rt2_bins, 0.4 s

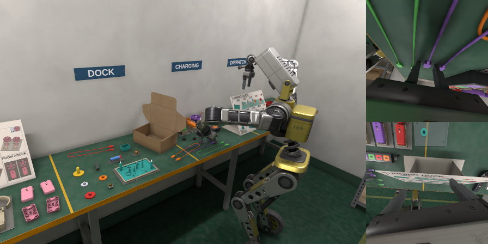R 381 -342 1111, 0 0 -100, 0 -100 0, 110. L 412 83 796, -17 -62 -77, 96 -27 0, 31. Base. Camera -134 1325 1507, 50 -77 -40, -83 -56 5

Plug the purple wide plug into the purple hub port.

0 128 128 128 128 128 128 0 128 128 128 128 128 128 254 128 128 128
